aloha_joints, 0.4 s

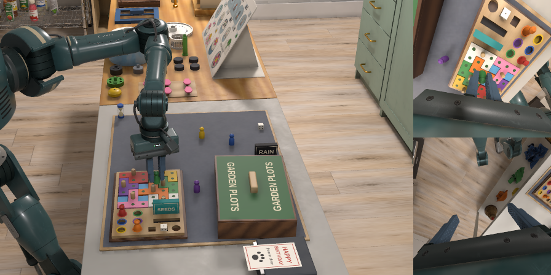R joints 128 50 -101 114 -60 97 -116, 368 -194 283, 0 0 -100, 0 100 0, 110. L joints 100 60 -106 111 -88 82 20, 424 272 87, 0 1 -100, -52 -86 0, 16. Torso joints 319. Base. Camera 1337 -640 993, -54 66 -53, 77 64 0
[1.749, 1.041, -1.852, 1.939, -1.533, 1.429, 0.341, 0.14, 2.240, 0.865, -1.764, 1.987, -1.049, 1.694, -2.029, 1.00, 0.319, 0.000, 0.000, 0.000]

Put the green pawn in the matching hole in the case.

[1.693, 0.807, -1.848, 1.892, -1.548, 1.369, 0.530, 0.09, 2.241, 0.864, -1.763, 1.986, -1.047, 1.696, -2.029, 1.00, 0.317, 0.000, 0.000, 0.000]
